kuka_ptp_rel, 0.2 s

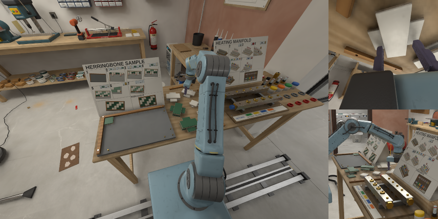R joints 21 42 5 75 -25 74 95, 637 -185 31, 0 -1 -100, -76 65 -1, 59. Torso joints 406. Base. Head -15 47. Camera 17 165 533, 66 -17 -73, -25 -97 0

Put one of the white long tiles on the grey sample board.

PTP_REL {A1 -0.02, A2 0.11, A3 -0.02, A4 0.10, A5 0.09, A6 -0.26, A7 0.11}
